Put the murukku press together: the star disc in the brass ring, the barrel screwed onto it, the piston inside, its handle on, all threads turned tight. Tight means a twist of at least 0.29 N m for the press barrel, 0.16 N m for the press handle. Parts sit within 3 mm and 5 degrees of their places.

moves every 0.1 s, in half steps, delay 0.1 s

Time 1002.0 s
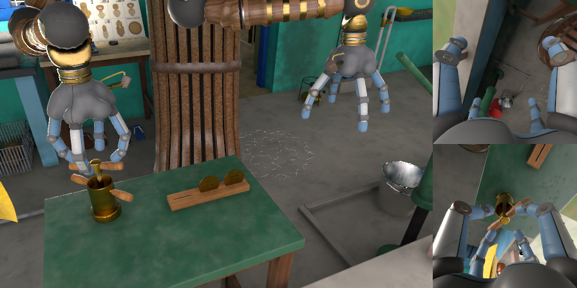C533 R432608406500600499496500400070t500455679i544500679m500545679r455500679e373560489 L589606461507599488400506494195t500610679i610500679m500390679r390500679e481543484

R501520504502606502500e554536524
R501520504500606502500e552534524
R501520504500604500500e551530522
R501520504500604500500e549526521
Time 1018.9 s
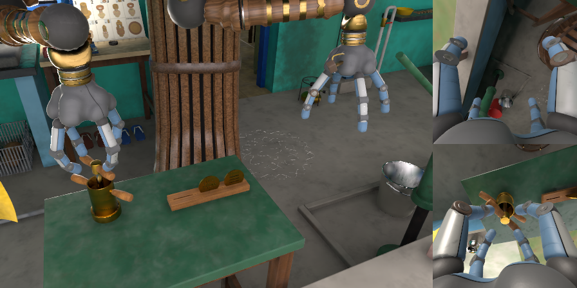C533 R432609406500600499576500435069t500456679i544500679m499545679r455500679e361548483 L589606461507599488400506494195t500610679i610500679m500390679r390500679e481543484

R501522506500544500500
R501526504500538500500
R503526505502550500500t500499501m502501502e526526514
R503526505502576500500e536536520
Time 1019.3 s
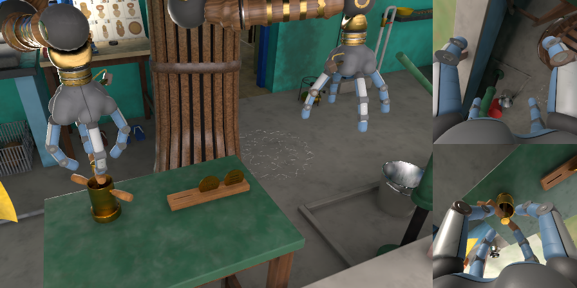C533 R432609406500600499550499413069t500456678i544500679m499546679r455500679e366554486 L589606461507599488400506494195t500610679i610500679m500390679r390500679e481543484

R503526505502590500500e545544527
R503526505502588500500m502501501e547544527
R503526507502580500500t500499501e544538524
R503526507502570500500m500501502e538530521
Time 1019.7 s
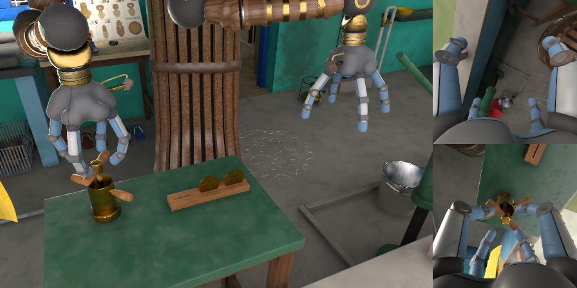C533 R432609406500600500496500400069t500456679i544500679m501545679r455500679e374561490 L589606461507599488400506494195t500610679i610500679m500390679r390500679e481543484

R503526505500560502500t500498501e535526518
R505526503500554502500m498500502e531522515
R505526505502548500500m497501502e528520514
R503526505502544500500t500498502e526518514
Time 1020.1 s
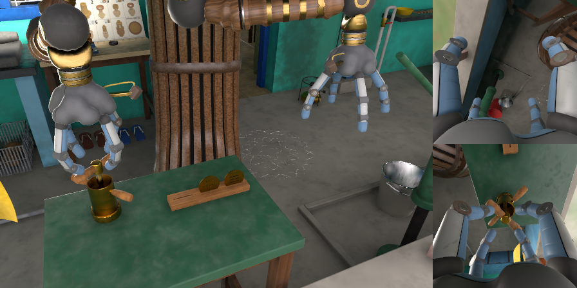C533 R432609406500600500449500414070t500456678i544500679m503545678r455500679e380565493 L589606461507599488400506494195t500610679i610500679m500390679r390500679e481543484

R503526505502532500500m496500502
R503526505502516500500
R503526505500508500500m495500503
hold
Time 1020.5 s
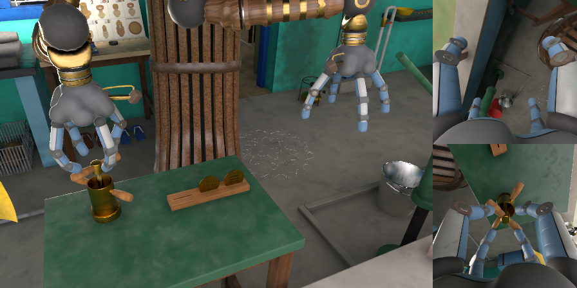C533 R432609407500600500435500424069t500456679i544500679m503545678r455500679e383567494 L589606461507599488400506494195t500610679i610500679m500390679r390500679e481543484

Rm494500502
R503514503t500492502i506500500m494507502r495500501
R504494501t500484501i511500499m493515501r489500500
R499464506500504500500t500476500i516500500m495523501r484500500e490490488
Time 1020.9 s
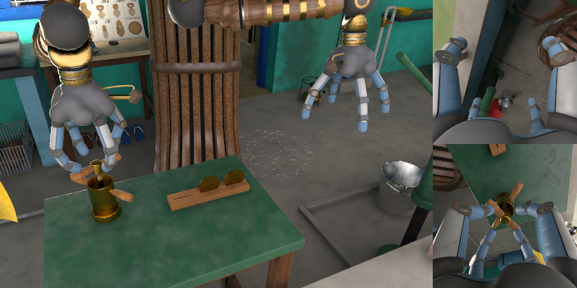C533 R432609406500600499435500424072t500453679i547500679m499545679r453500679e383567494 L589606461507599488400506494195t500610679i610500679m500390679r390500679e481543484

R488430516494504499500t500477499i518500500m499524499r482500500e459476489
R476426536490502500500t500485499i518500500m503517499r482500500e433472507
R463448553486500499500t500489500i519500500m504514499r482500500e441494542
R455466562484500498500t500488500i519500500m503514499r482500500e465518572
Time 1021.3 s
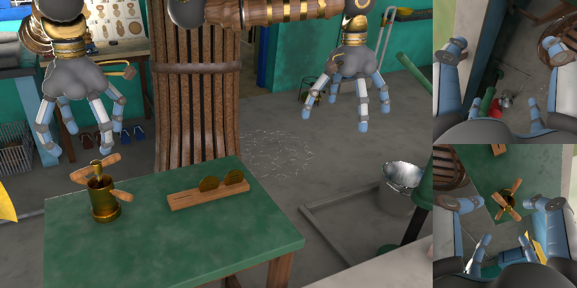C533 R429596411500600494434495425125t500427679i568500679m498572680r432500679e375564494 L589606461507599488400506494195t500610679i610500679m500390679r390500679e481543484

R458480558486502497500t500490500i514500500r486500500e482526580
R461490553488502497500m501507500
R464496549490502500500
R467496548490500500500e476506569
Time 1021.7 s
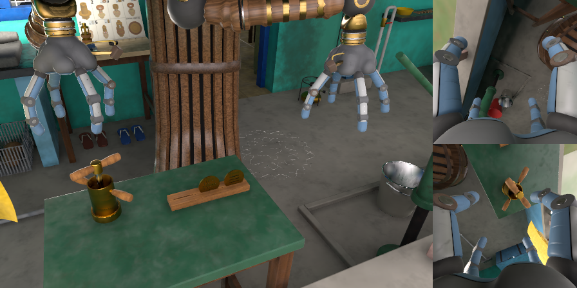C533 R419592422502598482434488426148t500416679i584500679m500584679r416500679e370569512 L589606461507599488400506494195t500610679i610500679m500390679r390500679e481543484

R467496546492500500500e453488561
R478496532496502501500e465488535
R493498513
hold
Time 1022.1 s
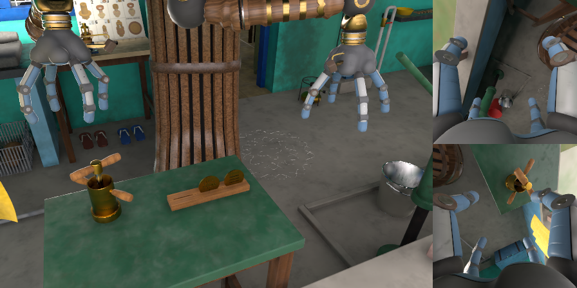C533 R414591430502597476434483427149t500415679i584500679m500585679r416500679e363569526 L588606461507599488400506494195t500610679i610500679m500390679r390500679e481543484

hold
R502500502500500500500
hold
hold
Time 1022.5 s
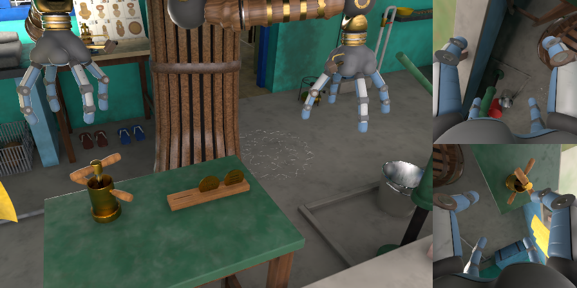C533 R414592429502597476433484427149t500415679i584500679m500585679r416500679e363569526 L589606461507599488400506494195t500610679i610500679m500390679r390500679e481543484

R502498502
hold
hold
hold
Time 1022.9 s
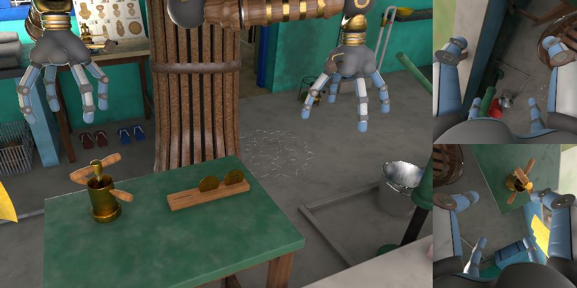C533 R414591430502597476433484427149t500415679i584500679m500585679r416500679e363569526 L589606461507599488400506494195t500610679i610500679m500390679r390500679e481543484

hold
hold
hold
hold
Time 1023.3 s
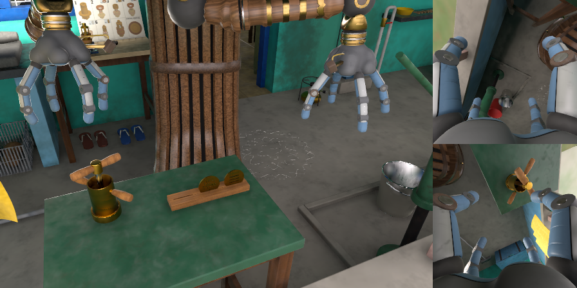C533 R414591430502597476433484427149t500415679i584500679m500585679r416500679e363569526 L589606461507599488400506494195t500610679i610500679m500390679r390500679e481543484

hold
hold
hold
hold
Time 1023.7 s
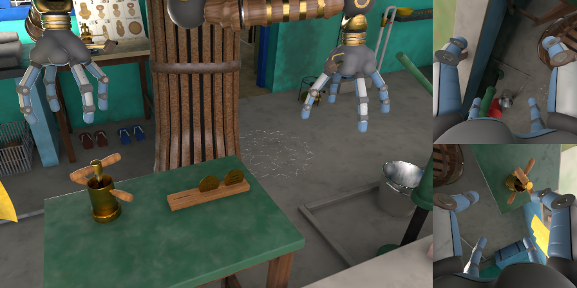C533 R414591430502597476433484427149t500415679i584500679m500585679r416500679e363569526 L589606461507599488400506494195t500610679i610500679m500390679r390500679e481543484

done
